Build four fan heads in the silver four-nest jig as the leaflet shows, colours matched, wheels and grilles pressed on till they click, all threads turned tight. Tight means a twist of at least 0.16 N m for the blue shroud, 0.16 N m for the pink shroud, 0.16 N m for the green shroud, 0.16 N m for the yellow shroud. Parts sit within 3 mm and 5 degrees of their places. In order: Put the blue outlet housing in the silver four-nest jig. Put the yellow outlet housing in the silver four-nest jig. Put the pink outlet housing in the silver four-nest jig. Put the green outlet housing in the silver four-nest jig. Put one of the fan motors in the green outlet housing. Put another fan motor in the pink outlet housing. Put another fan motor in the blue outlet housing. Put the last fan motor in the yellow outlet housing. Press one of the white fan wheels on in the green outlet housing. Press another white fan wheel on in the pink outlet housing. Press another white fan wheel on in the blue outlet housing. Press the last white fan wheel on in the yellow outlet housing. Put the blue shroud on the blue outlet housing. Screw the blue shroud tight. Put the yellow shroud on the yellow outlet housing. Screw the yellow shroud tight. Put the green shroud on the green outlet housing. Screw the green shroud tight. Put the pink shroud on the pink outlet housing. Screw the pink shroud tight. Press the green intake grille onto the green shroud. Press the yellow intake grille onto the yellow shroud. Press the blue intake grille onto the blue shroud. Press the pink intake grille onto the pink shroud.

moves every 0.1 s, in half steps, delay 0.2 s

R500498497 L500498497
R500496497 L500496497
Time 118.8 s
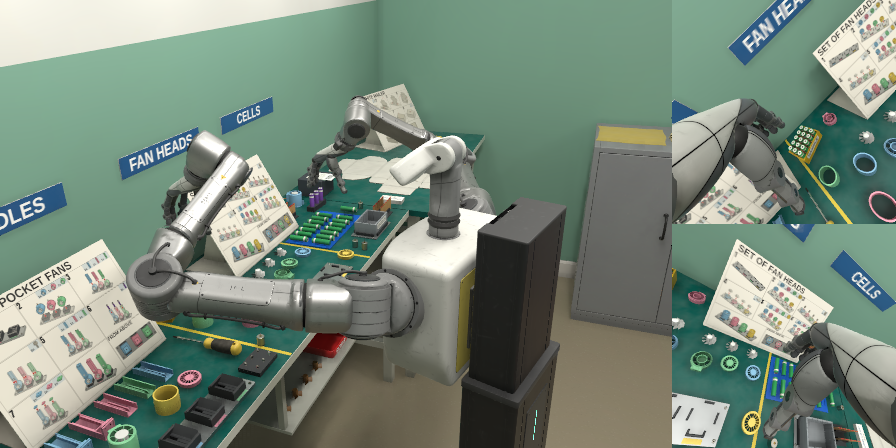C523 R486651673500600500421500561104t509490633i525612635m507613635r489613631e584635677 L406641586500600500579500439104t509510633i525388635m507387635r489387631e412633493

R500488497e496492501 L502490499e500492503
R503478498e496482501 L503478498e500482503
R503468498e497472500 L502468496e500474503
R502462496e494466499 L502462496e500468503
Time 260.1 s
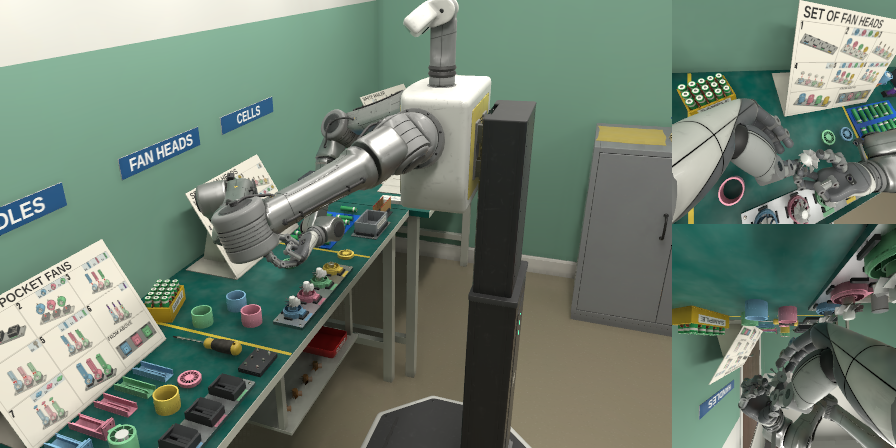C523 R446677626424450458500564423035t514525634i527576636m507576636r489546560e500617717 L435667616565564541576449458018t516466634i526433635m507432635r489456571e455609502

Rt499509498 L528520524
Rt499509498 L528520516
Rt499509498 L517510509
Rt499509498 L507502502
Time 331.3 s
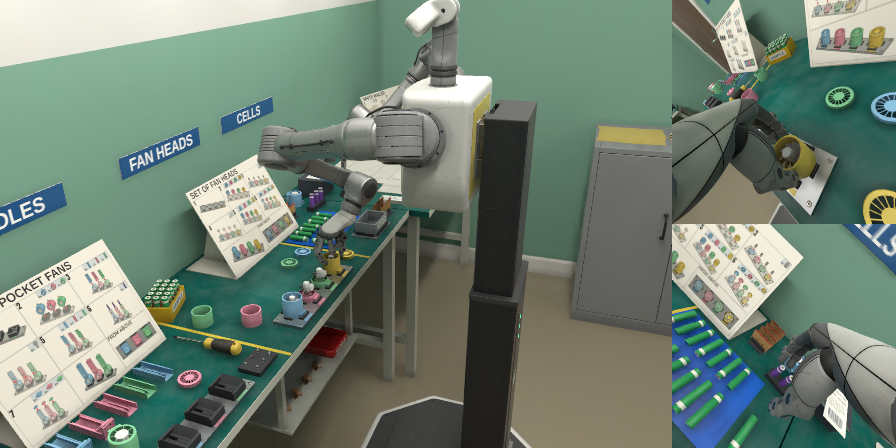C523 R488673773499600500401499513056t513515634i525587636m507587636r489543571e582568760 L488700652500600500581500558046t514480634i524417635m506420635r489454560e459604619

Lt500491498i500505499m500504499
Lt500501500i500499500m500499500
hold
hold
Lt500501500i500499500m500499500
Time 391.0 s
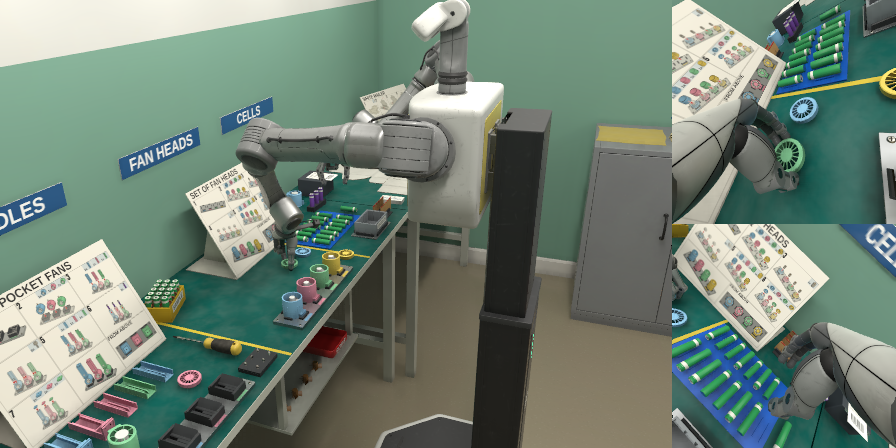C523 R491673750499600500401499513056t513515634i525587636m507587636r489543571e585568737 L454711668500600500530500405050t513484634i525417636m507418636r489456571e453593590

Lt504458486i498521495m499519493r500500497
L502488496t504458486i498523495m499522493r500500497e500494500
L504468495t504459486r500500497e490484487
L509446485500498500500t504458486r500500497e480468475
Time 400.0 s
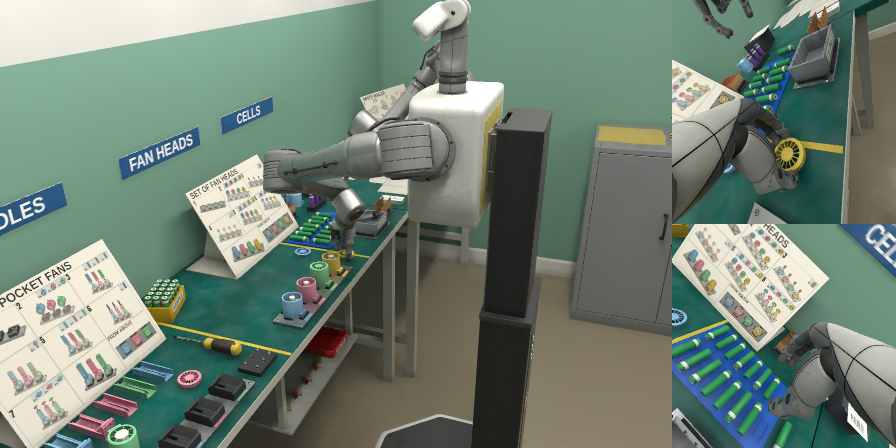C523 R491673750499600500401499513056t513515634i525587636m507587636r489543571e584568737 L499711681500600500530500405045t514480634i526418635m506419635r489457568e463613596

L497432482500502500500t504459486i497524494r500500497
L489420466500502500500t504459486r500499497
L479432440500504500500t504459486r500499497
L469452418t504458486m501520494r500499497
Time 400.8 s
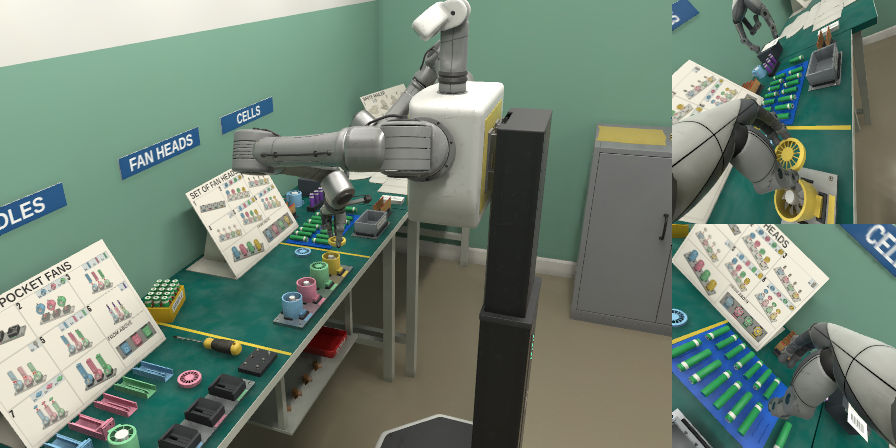C523 R491673750499600500401499513056t513515634i525587636m507587636r489543571e584568737 L490690660500600501526501403045t514480634i526419635m507419635r489455561e446595579

L491504469t503458485
L499502488t503458486
Lt503459486
Lt503459486
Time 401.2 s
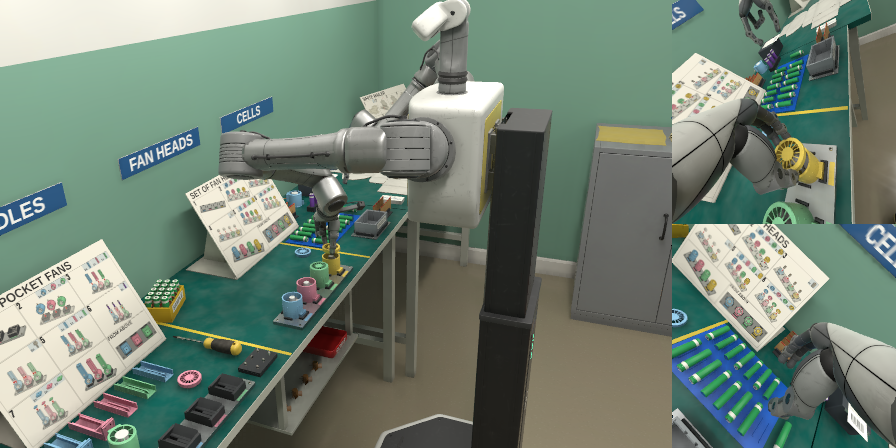C523 R491673750499600500401499513056t513515634i525587636m507587636r489543571e585568737 L488691653501600501525500403045t514480634i526419635m507419635r489453560e443595572

Lt503458486
Lt503458486
L499498496t503458486
L498498497t503458485
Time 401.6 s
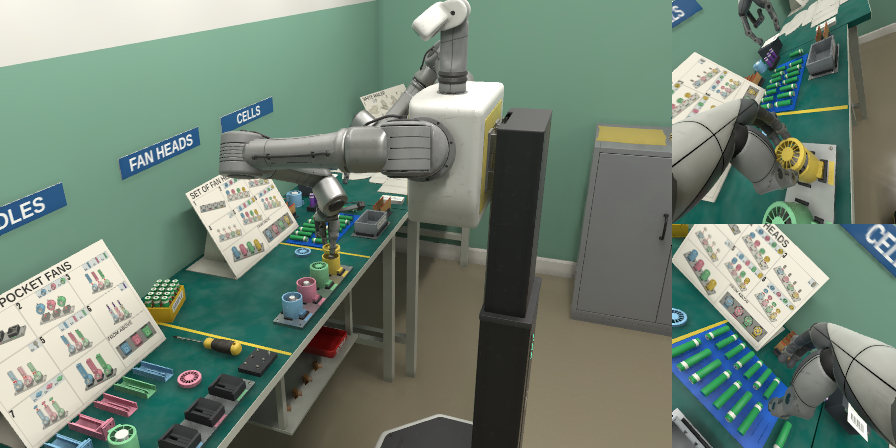C523 R491673750499600500401499513056t513515634i525587636m507587636r489543571e584568737 L488691653501600500525500403045t514480634i526419635m507419635r489453560e443595573

Lt503458485
Lt503458486
Lt503458486
Lt503458486
L503502498t503458485
L503510498t503458485
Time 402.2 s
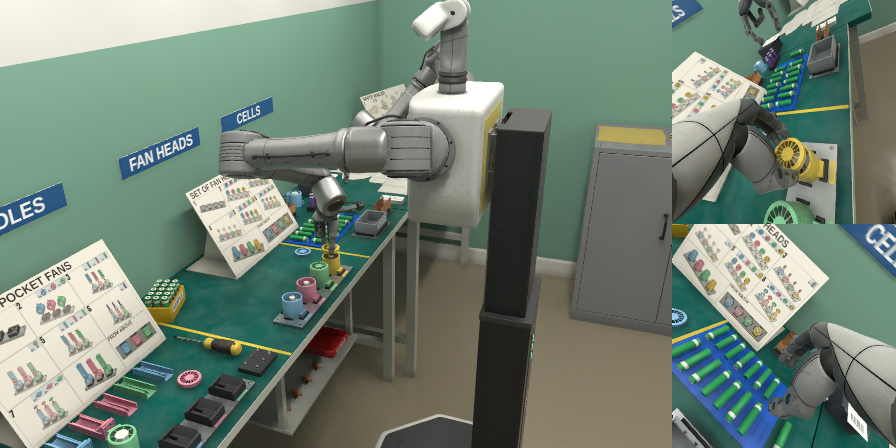C523 R491673750499600500401499513056t513515634i525587636m507587636r489543571e584568737 L487691653501600500525500403045t514480634i526419635m507419635r489453560e443594572

L500516497t503458486
L500516497t503458486
L502514496t503458485
L503512498t503458485
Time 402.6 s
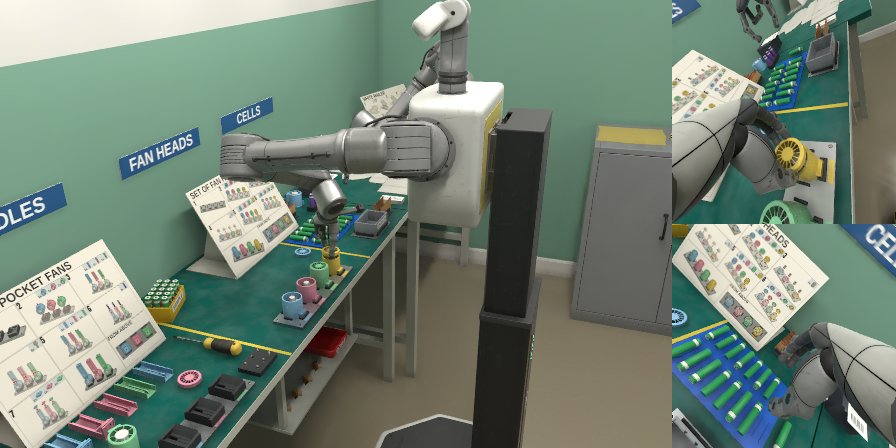C523 R491673750499600500401499513056t513515634i525587636m507587636r489543571e584568737 L487694653501600500525500403045t514480634i526419635m507419635r489453560e443596573

L502510499t503458485
L500510497t503458486
L500512497t503458485
L500518497t503458485
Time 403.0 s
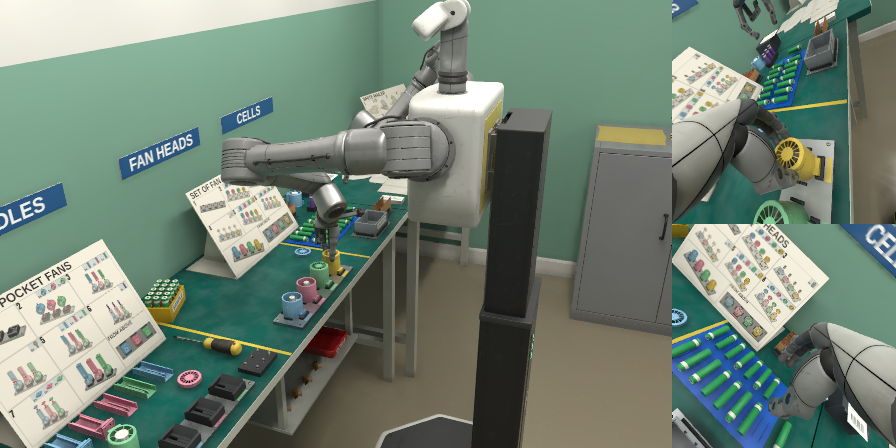C523 R491673750499600500401499513056t513515634i525587636m507587636r489543571e584568737 L488696653501600500525500403045t514480634i526419635m507419635r489453560e444598573

L500522497t503458485
L502524496t504458486i498522495
L502522496t505457486
L502522496t505457486
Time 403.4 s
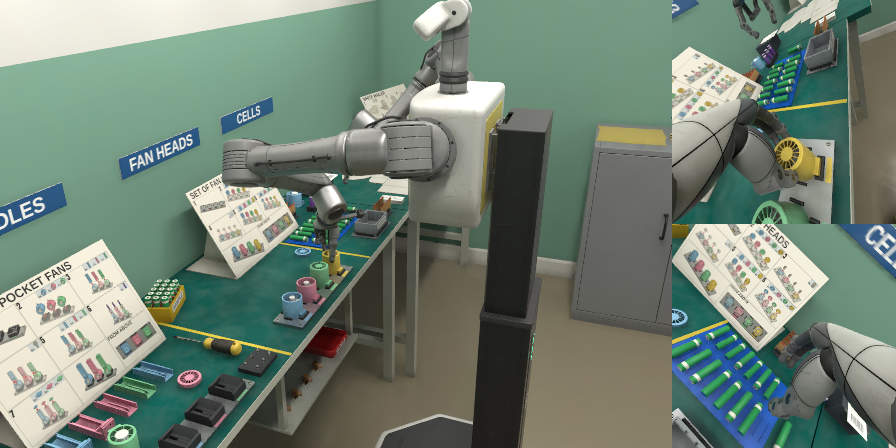C523 R491673750499600500401499513056t513515634i525587636m507587636r489543571e584568737 L487697653500600501525501403045t513481634i526420635m507420634r489453560e444599573

Lt505457485
Lt505457485
Lt505457485
L504518495t502477495i498511498m500510497
L504510495t500499500i500500501m500500501
L504506495t500501500i500499500m500499500
L504500495
L504496495i500500499m500500499
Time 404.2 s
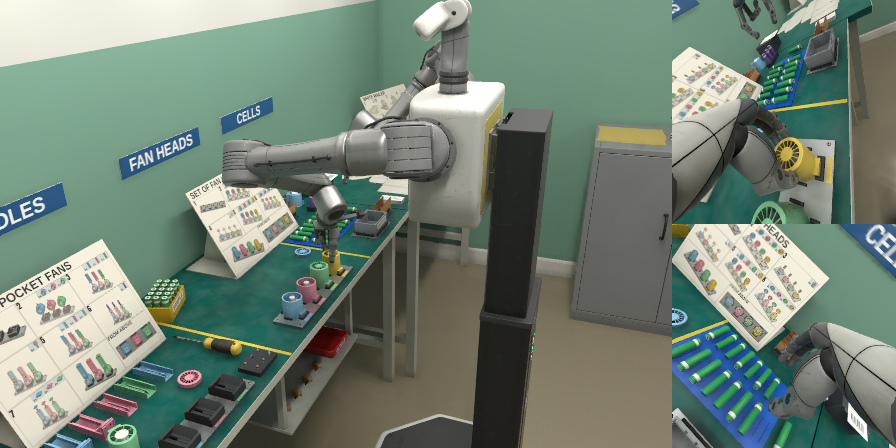C523 R491673750499600500401499513056t513515634i525587636m507587636r489543571e584568737 L487697653500600501525501403048t513483634i527419635m507419634r489453560e444600573

L504494495t500499500i500499500m500499500
Lt499503500i500495500m500495500
Lt499507500i499491500m500490501r500502505
L499488498t499506500
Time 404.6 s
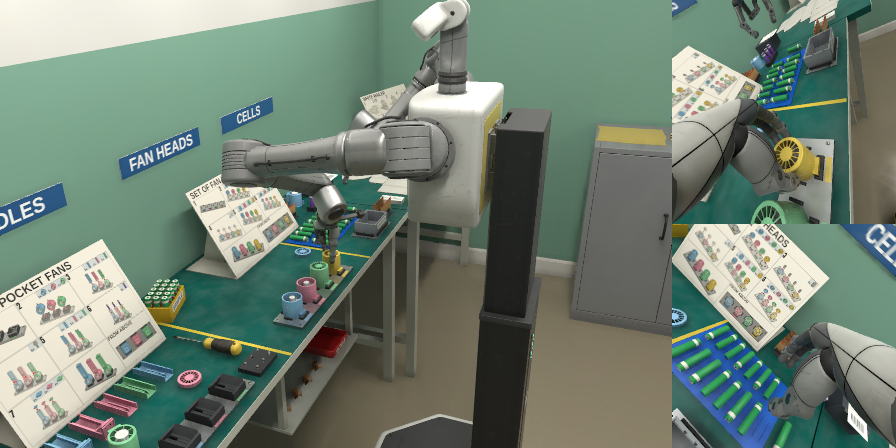C523 R491673750499600500401499513056t513515634i525587636m507587636r489543571e585568737 L488697653501600500525500403050t513484634i527417635m507418634r489453560e444599573

L498468501t500502500i499497500m500496501r500501506
L487460515500496500500t500499500m500501500r500501506
L465468542500490500500r500501505
L448480563500488500500t500499500m500501500r500501504
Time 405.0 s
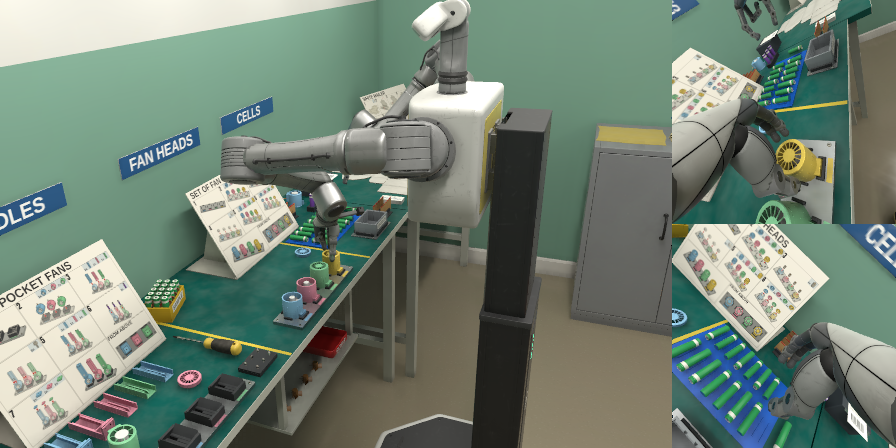C523 R491673750499600500401499513056t513515634i525587636m507587636r489543571e584568737 L487693653501600500525500403064t512490634i526409635m507409635r489455566e444595573

L442490572500488500500r500501502
L439496575500486500500
L441502574501486502500
L441512571501486502500
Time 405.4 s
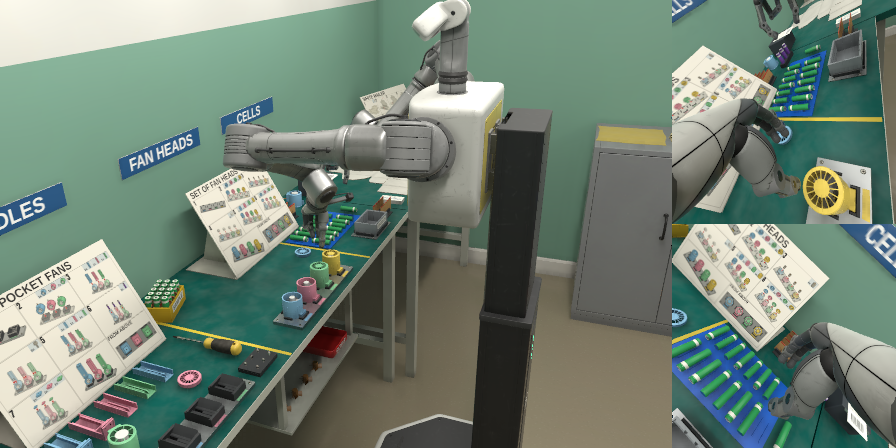C523 R491673750499600500401499513056t513515634i525587636m507587636r489543571e584568737 L476689668501600499534499406062t512489634i526410635m507410635r489456571e447591581

L444526566503488500500
L458538550503490500500
L477544525504492502500
L492536509502494503500
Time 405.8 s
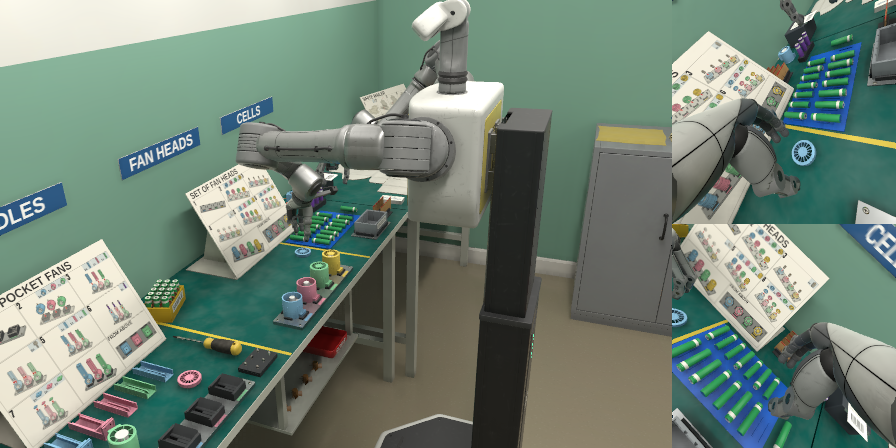C523 R491673750499600500401499513056t513515634i525587636m507587636r489543571e585568737 L464692682501600499542499409062t512489634i526410635m507410635r489457571e452595588

L499518498
hold
hold
hold
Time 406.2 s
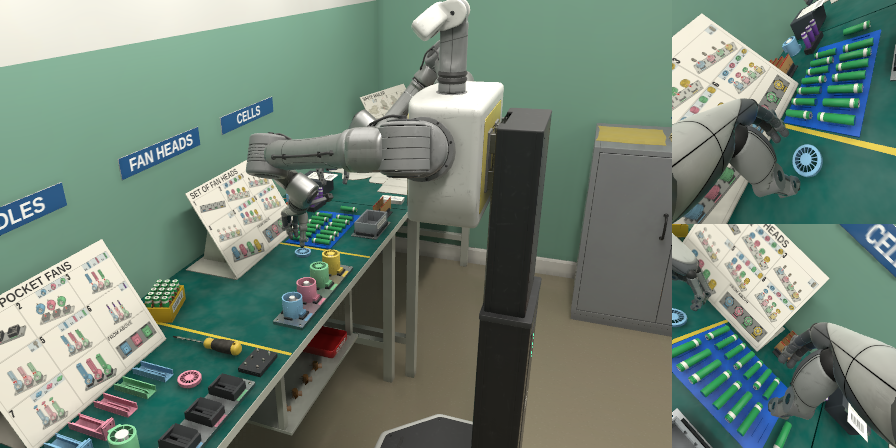C523 R491673750499600500401499513056t513515634i525587636m507587636r489543571e585568737 L461700686500600500546500411062t512488634i526410635m507410635r489457571e456601592

hold
hold
L503498498
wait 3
L510522500
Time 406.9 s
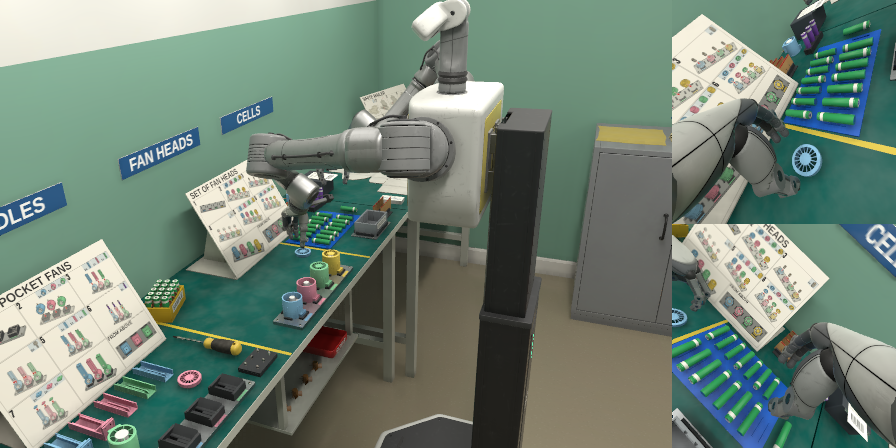C523 R491673750499600500401499513056t513515634i525587636m507587636r489543571e585568737 L461700686500600500546500411062t512488634i526410635m507410635r489457571e456601592

L518544504
L516548505
L511542501
L506524498
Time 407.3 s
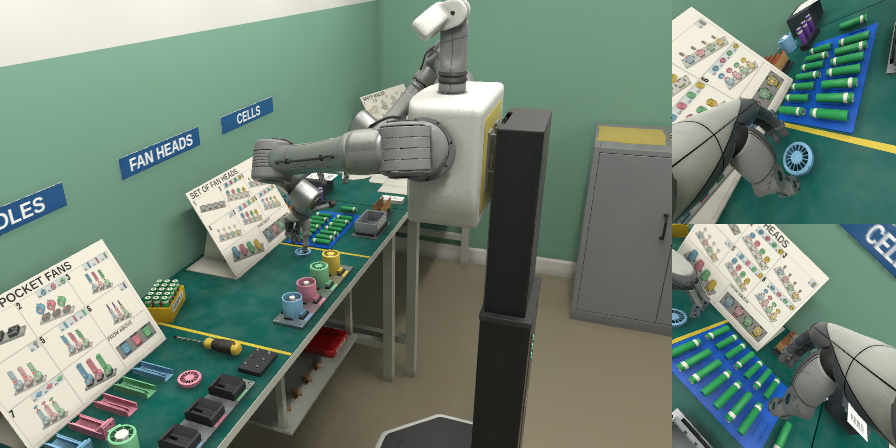C523 R491673750499600500401499513056t513515634i525587636m507587636r489543571e585568737 L463707687500600500546500411062t512488634i526410635m507410635r489457571e459607594

L502506496
hold
L502498496
Lt500498500i500502500m500502500
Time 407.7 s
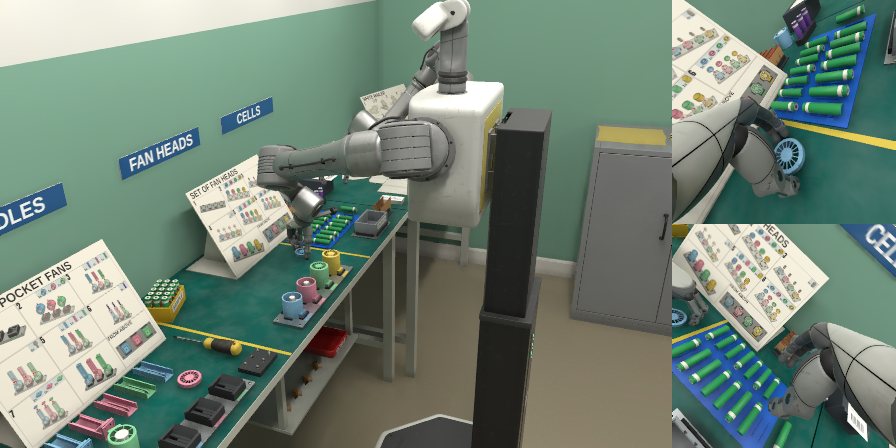C523 R491673750499600500401499513056t513515634i525587636m507587636r489543571e585568737 L464711687500600500546500411062t512488634i526410635m507410635r489457571e461610595

Lt501495500i500506500m500505500
Lt501495500
Lt501495500i500505500m500505500
Lt501496500i500505500m500505500
Lt501496500i500505500m500505500
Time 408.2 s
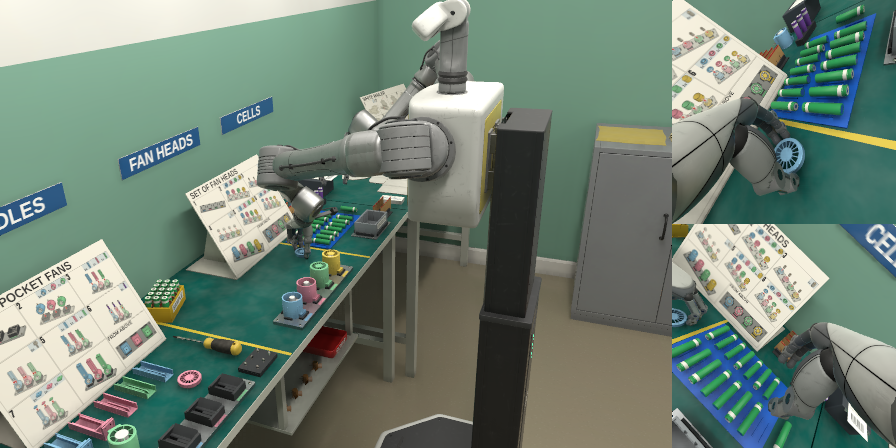C523 R491673750499600500401499513056t513515634i525587636m507587636r489543571e585568737 L464711687500600500546500411052t513483634i526416635m507415635r489457571e461610595

Lt500501500i500499500m500501500
Lt501485498i499506499m500506498r500500499
Lt503469493i498514498m500513496r500500497
Lt504457486i498521495m499519493r500500497
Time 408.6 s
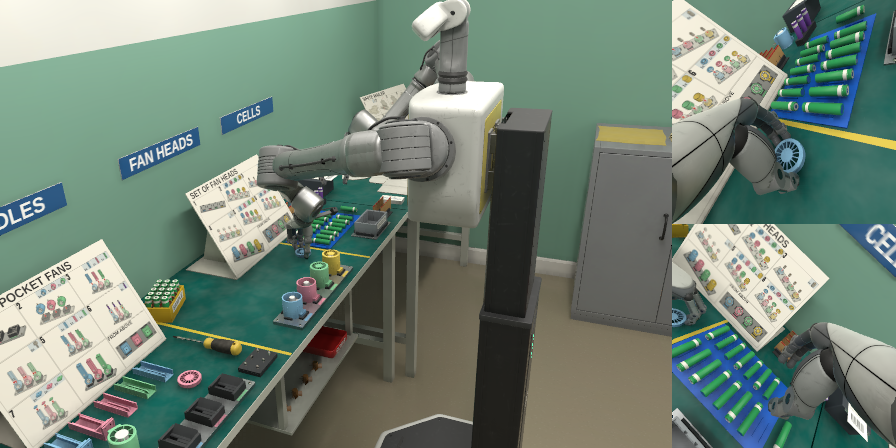C523 R491673750499600500401499513056t513515634i525587636m507587636r489543571e585568737 L464711687500600500546500411050t513484634i526417635m507418635r489457571e461610595

L502494496t504460487m499519494r500500497
L502474496t504459486i498523495m499522493r500500497
L500450490t504459486r500500497e480474487
L502430466t504459486m500521493r500500497
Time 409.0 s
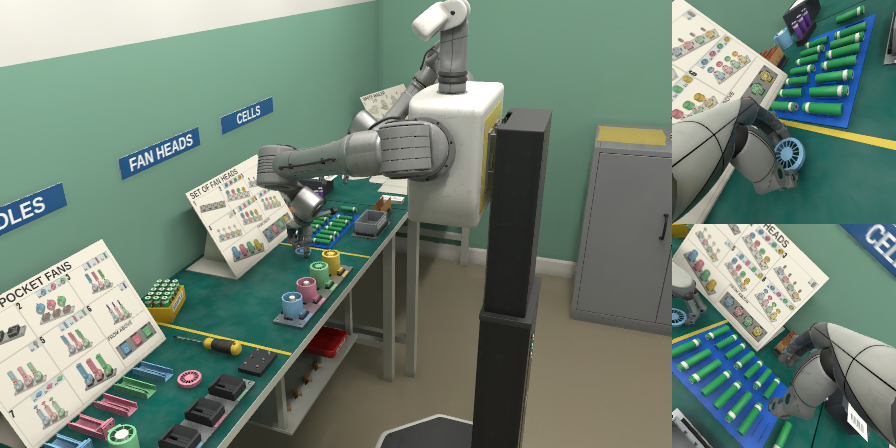C523 R491673750499600500401499513056t513515634i525587636m507587636r489543571e585568737 L464710687500600500546500411045t514480634i526418635m506419635r489457568e461610595

L502422438t504458486r500499497
L500432409t504458485r500499497
L501452386499498498500t504458485r500499497
L500470376t504458485r500499498
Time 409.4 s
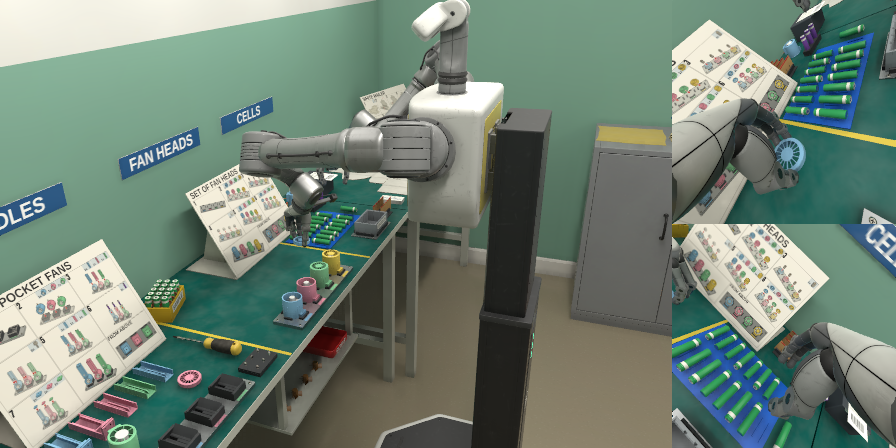C523 R491673750499600500401499513056t513515634i525587636m507587636r489543571e585568737 L463694675499600501546501411045t514480634i527419635m507419635r489456563e449596583

L501482373t504458485
L501490370t504458485r500498499
L501494370t504458485
L501496370t504458485
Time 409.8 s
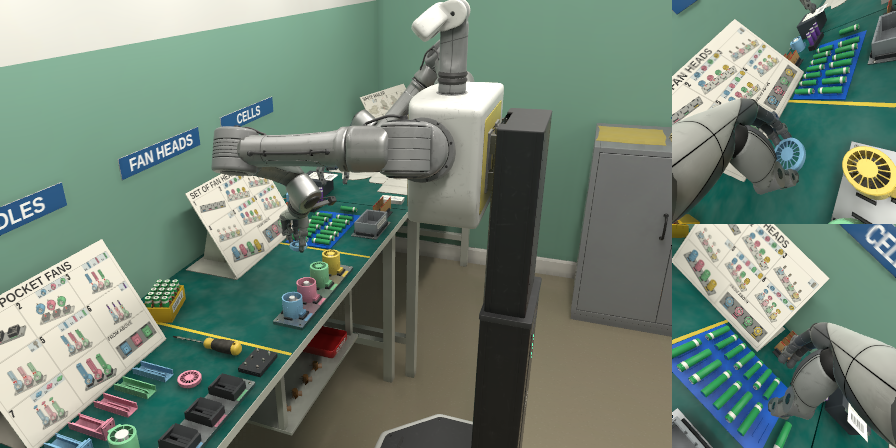C523 R491673750499600500401499513056t513515634i525587636m507587636r489543571e585568737 L463689652500600501547501412045t514480634i527419635m507419635r489455561e441591568

L501498370499498498500t504458485
L501500370t504458485
L502504372t504458485
L500506376t504458485
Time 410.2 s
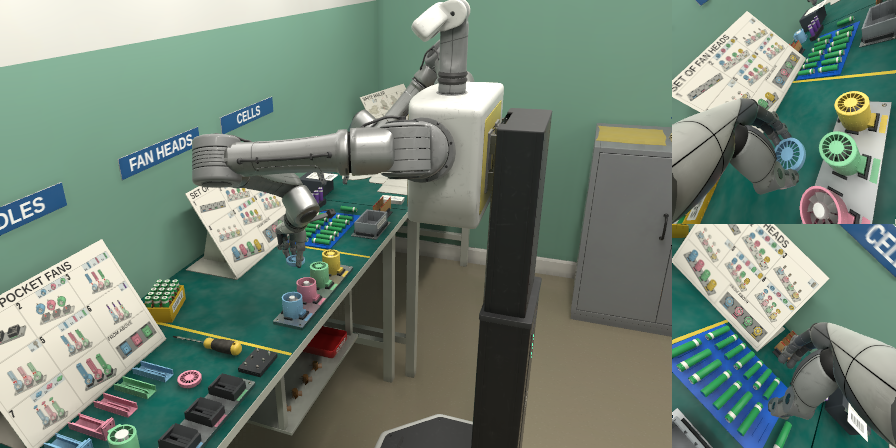C523 R491673750499600500401499513056t513515634i525587636m507587636r489543571e585568737 L463688625500600502547501412045t514480634i527419635m507419635r489453560e435589544

L501508383497498500500t504458485
L501512406t504458485
L501512436t504458485
L502508466t504458485
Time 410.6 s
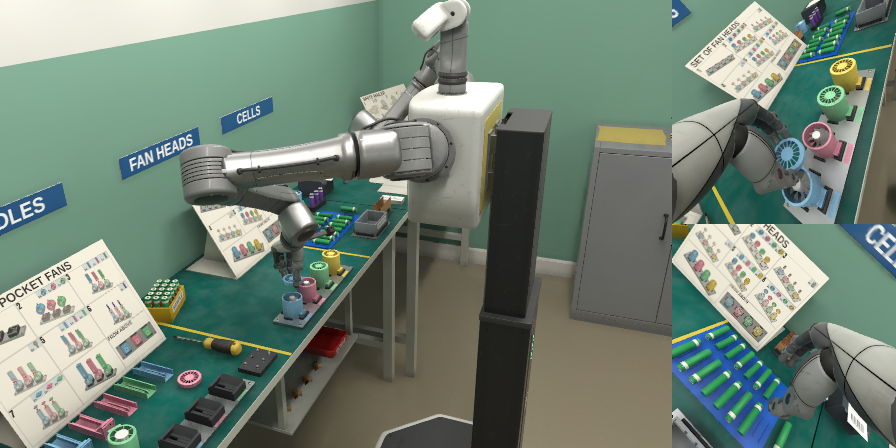C523 R491673750499600500401499513056t513515634i525587636m507587636r489543571e585568737 L463689599500600501548501412045t514480634i527419635m507419635r489453560e436588519

Lt504458485
L500500497t504458485
Lt504458485
L502500496499500498500t504458485
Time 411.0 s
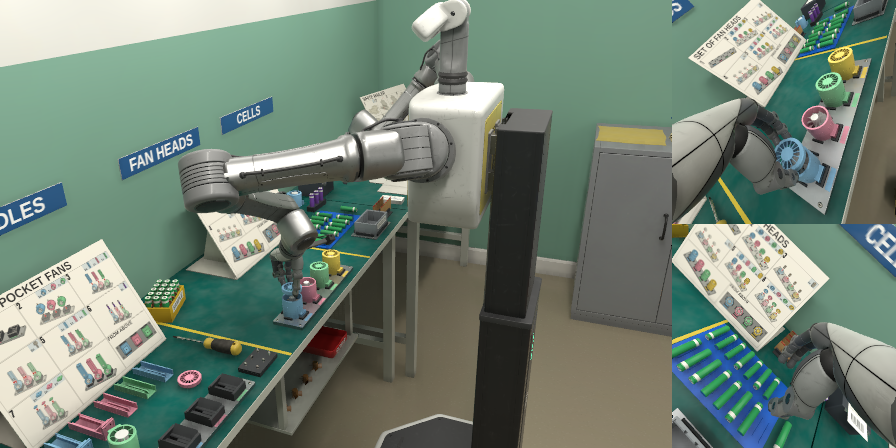C523 R491673750499600500401499513056t513515634i525587636m507587636r489543571e584568737 L463691593500600500548500412045t514480634i527419635m507419635r489453560e438588511

L500508497500500497500t504458485
L498516497502500493500t504458485e504514492
L499518496t504458485e505520486
L500514497t504458485i496523494e504522489
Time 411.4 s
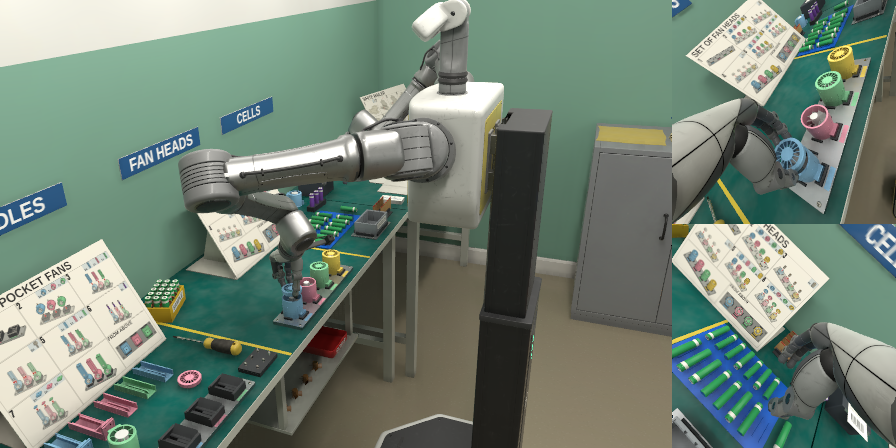C523 R491673750499600500401499513056t513515634i525587636m507587636r489543571e584568737 L462692593502600500548499412045t514480634i527419635m507419635r489453560e438588511

L502514499t504458485
L502512499t504458486m499520494
L502510499t504458486
L500512497t504458486e504518495
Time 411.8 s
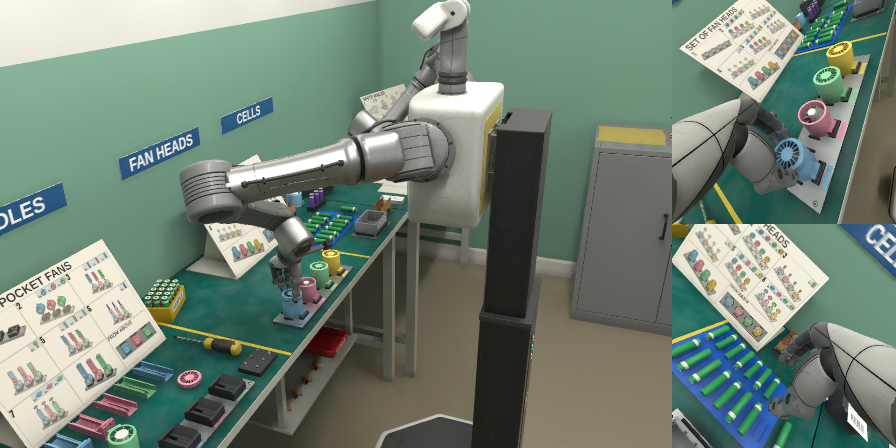C523 R491673750499600500401499513056t513515634i525587636m507587636r489543571e584568737 L462696593504600501548499412045t514480634i526419635m507419635r489453560e439593508

L500516497t504458486e506526488
L502520496t504458486i498522495e507530490
L502524496500500500500t504458485m500520493
L501526494t504458485
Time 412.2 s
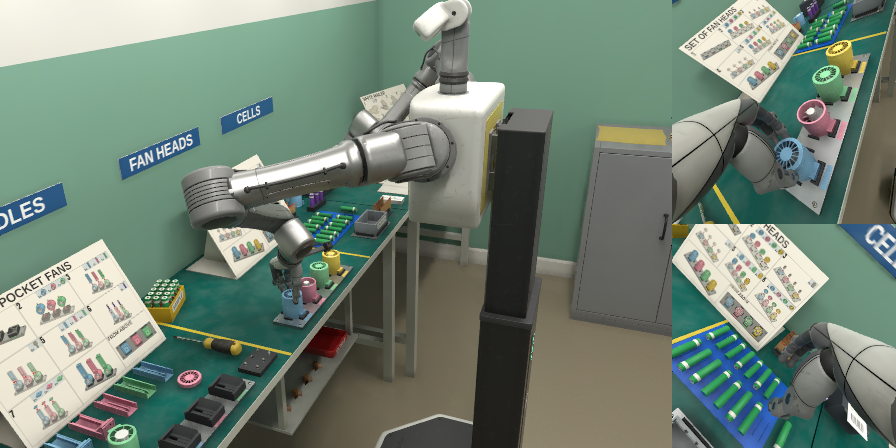C523 R491673750499600500401499513056t513515634i525587636m507587636r489543571e584568737 L462697593503600501548499412045t514480634i525419635m506420635r489453560e440595507

Lt505458486i498521495
Lt505457485
Lt505457486m499519495
Lt505457486
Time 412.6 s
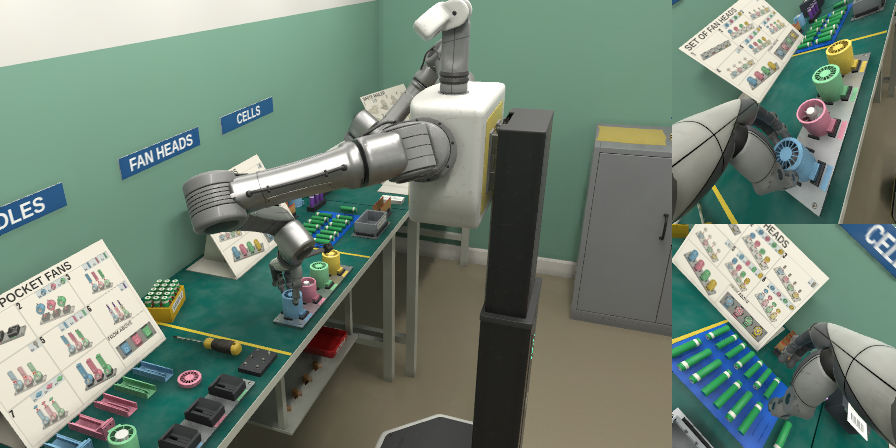C523 R491673750499600500401499513056t513515634i525587636m507587636r489543571e584568737 L462697593503600502548500412045t513481634i526420635m506421634r489453560e440597506

Lt505457486
Lt505457486
Lt505457486
L504524495t505457486
Lt505457486
Lt505457486
Lt505457486
Lt505457486
Lt505457486
Lt503467491i498515497m500514496
L502516493t501488498i499505499m500505499
L502510493t500501500i500499500m500500501
L504506495m500500501
L504500495m500499500
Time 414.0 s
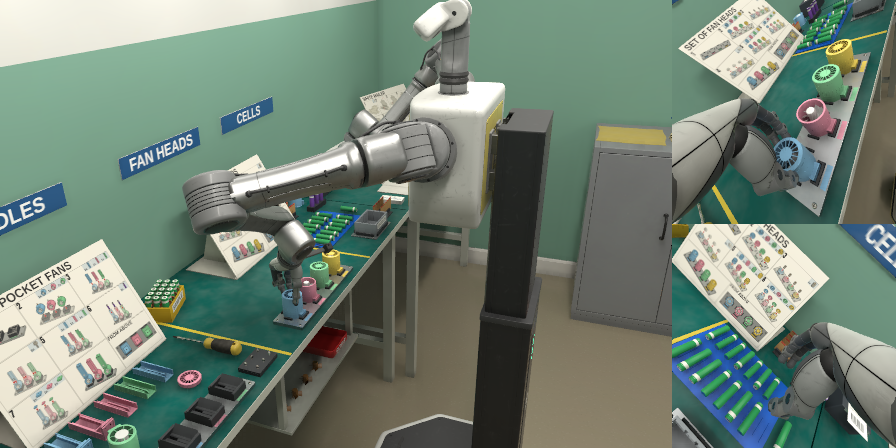C523 R491673750499600500401499513056t513515634i525587636m507587636r489543571e584568737 L462697593503600501548500412046t513482634i526419635m506420634r489453560e440597506

L502496496t500499500i500499500
L502496496t500502500i500498500m500498499
Lt499506500i500493500m500493500r500501503
L500494497t499507500i499492500m500490501r500501506
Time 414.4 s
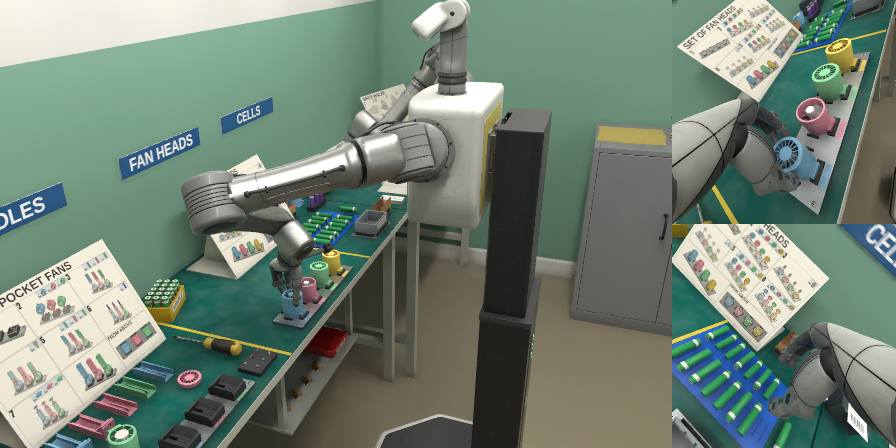C523 R491673750499600500401499513056t513515634i525587636m507587636r489543571e584568737 L462698593503600501548499412050t513484634i527417635m506418634r489453560e440597506

L499478496t499503500m500493501r500501506
L494464489500494500500i499499500m500498501r500501506
L475464464500476500500t500498500m501501500r500502504
L453472435500458500500r500502504
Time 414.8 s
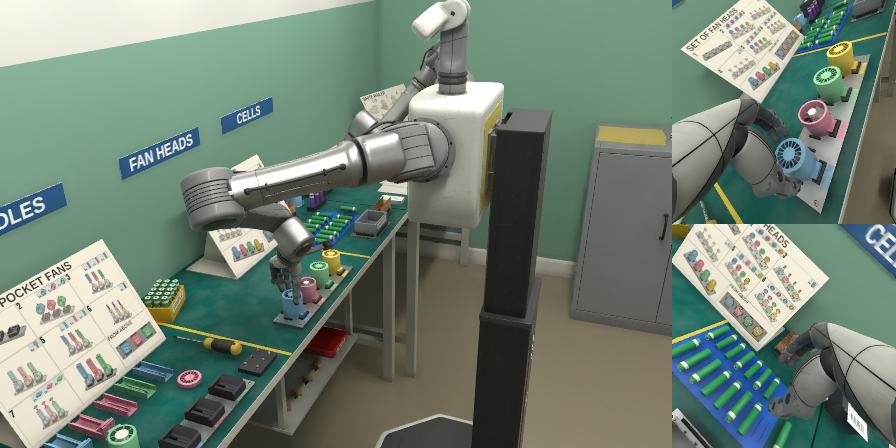C523 R491673750499600500401499513056t513515634i525587636m507587636r489543571e584568737 L462693592503600501550499413064t512490634i526409635m506409635r489455567e440593504

L440482415500448500500m500501500e529478430
L434490407498444501500
L431496407498444501500
L432500408498444501500
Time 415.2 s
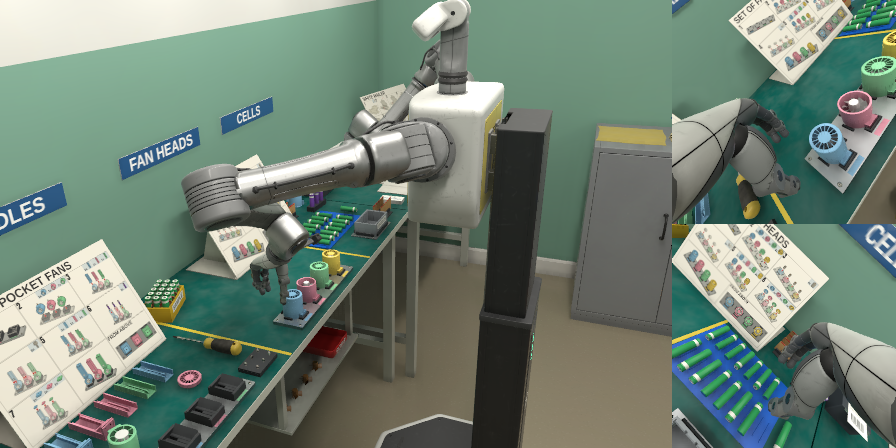C523 R491673750499600500401499513056t513515634i525587636m507587636r489543571e584568737 L449689576503600502577499437062t512488634i525410635m507410635r489457571e446589489

L432500408497442502500
L432502408497442502500
L431504407498442501500
L432506408498444501500e514490482
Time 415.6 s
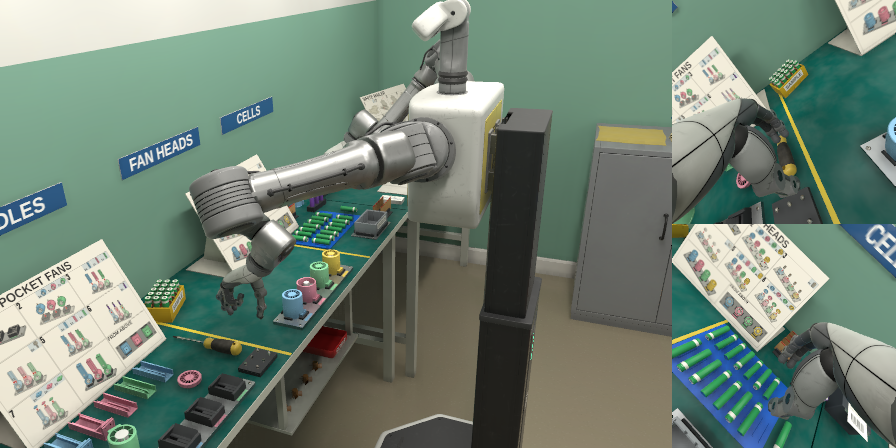C523 R491673750499600500401499513056t513515634i525587636m507587636r489543571e584568737 L436689558502600502595499470062t512488634i525410635m507410635r489457571e452587480

L432510408497444502500
L432514411496444501500
L435522416497444500500
L445532426498450501500
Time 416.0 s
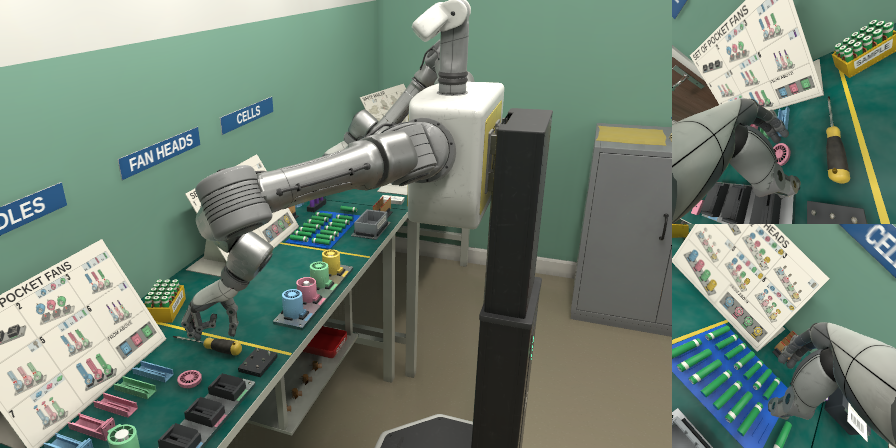C523 R491673750499600500401499513056t513515634i525587636m507587636r489543571e584568737 L420690538501600501599499513062t512488634i525410635m507410635r489457571e456585474

L464540450498466501500
L481540472498480501500
L494524489
L502508499498498501500
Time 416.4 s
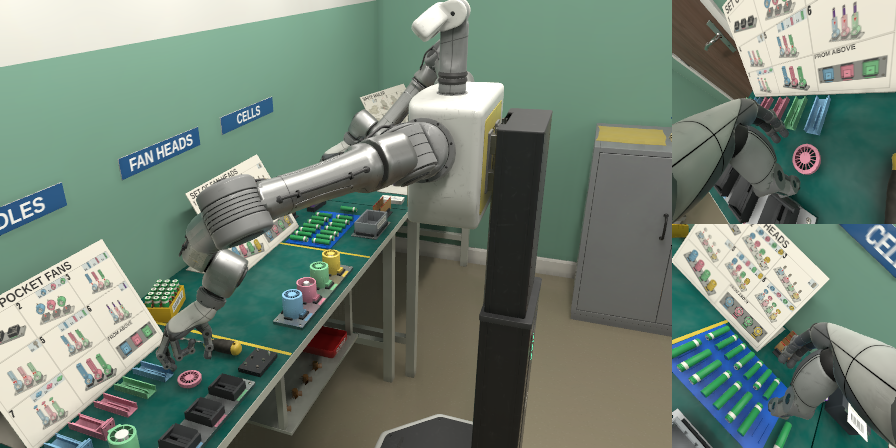C523 R491673750499600500401499513056t513515634i525587636m507587636r489543571e584568737 L409699524501600501589499545062t512488634i525410635m507410635r489457571e456590475

hold
hold
hold
hold
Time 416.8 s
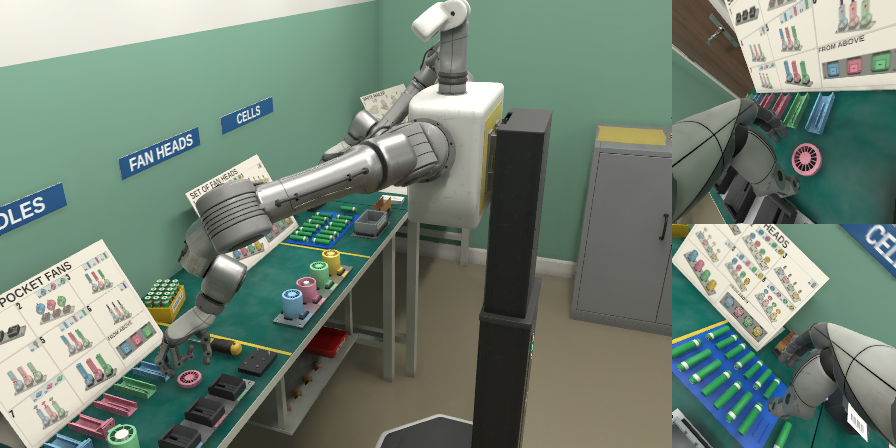C523 R491673750499600500401499513056t513515634i525587636m507587636r489543571e584568737 L409700524500600500589500546062t512488634i525410635m507410635r489457571e456591475

L500500500
hold
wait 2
L498520507
L494542515
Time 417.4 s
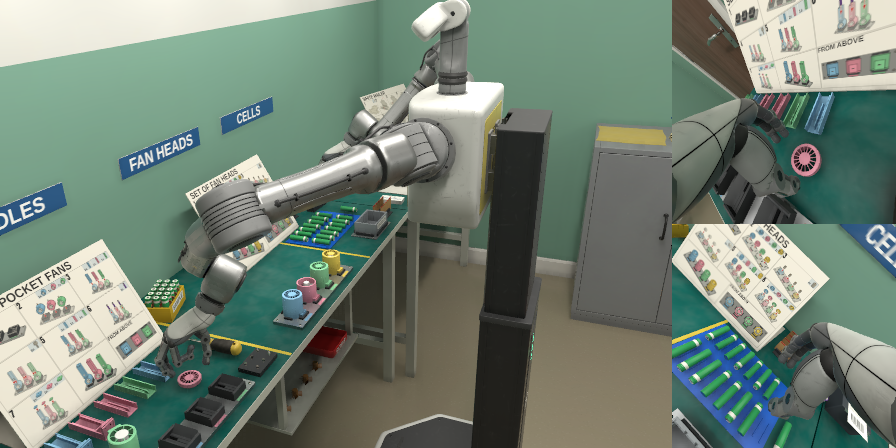C523 R491673750499600500401499513056t513515634i525587636m507587636r489543571e584568737 L409700524500600500589500546062t512488634i525410635m507410635r489457571e455591475

L495548514
L498542507
L501524502
hold
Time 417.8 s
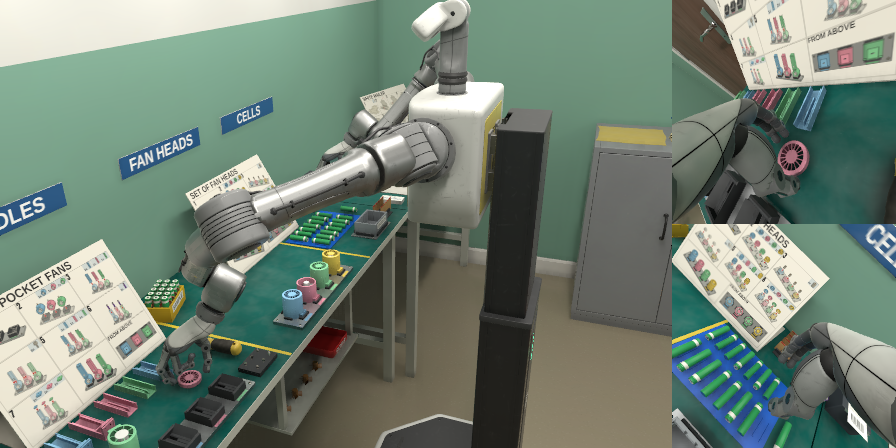C523 R491673750499600500401500513056t513515634i525587636m507587636r489543571e584568737 L408710527501600500589499546062t512488634i525410635m507410635r489457571e453599480

hold
L502498499
Lt500498500i500502500m500501500
Lt501495500i500506500m500505500
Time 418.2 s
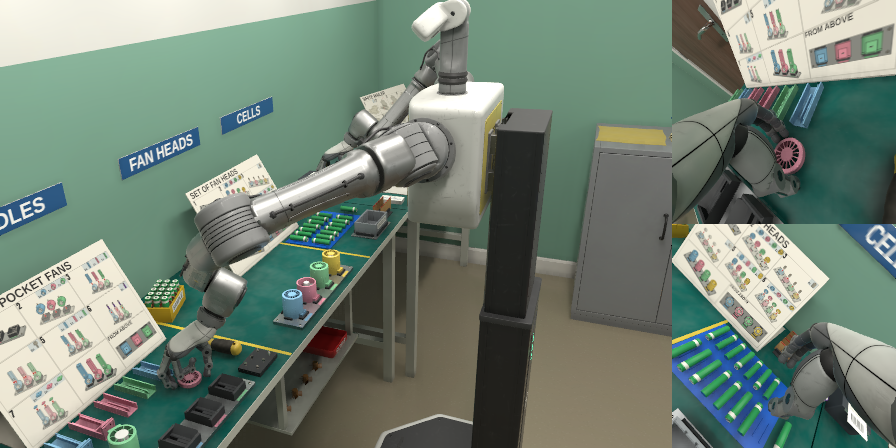C523 R491673750499600500401499513056t513515634i525587636m507587636r489543571e584568737 L408711527500600500589500546062t512488634i525410635m507410635r489457571e453599480

hold
Lt501496500i500505500m500505500
Lt501496500i500504500m500505500
Li500504500m500505500
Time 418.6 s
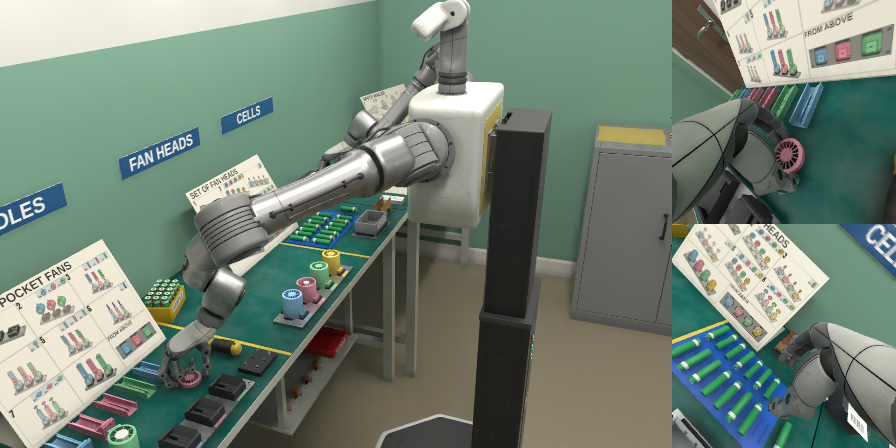C523 R491673750499600500401499513056t513515634i525587636m507587636r489543571e584568737 L408711527500600500589500546052t513484634i525415635m506415635r489457571e453599480

Lt500501500i500499500m501500500
Lt501484498i500506500m500506499r500500499
Lt503468493i499514498m500513496r500500497
Lt504458486i498521495m499520493
L502496499t504460487r500500497
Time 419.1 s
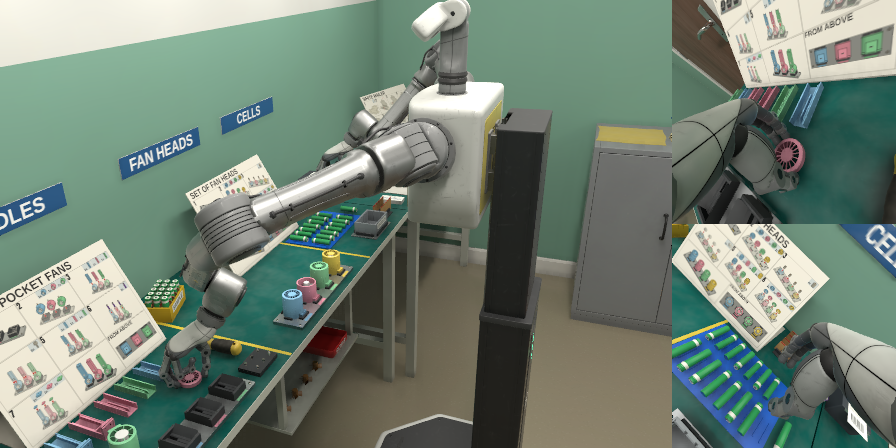C523 R491673750499600500401499513056t513515634i525587636m507587636r489543571e584568737 L408711527500600500589500546047t513481634i526418635m507418635r489457571e453599480

L503476500500504500500t504459486i497524494m499523492r500500497
L506452505500510500500t504459486m499522493r500500497
L520434525500524500500t504459486r500500497e503448485
L537426548500540500500t504458485m500521493r500499497
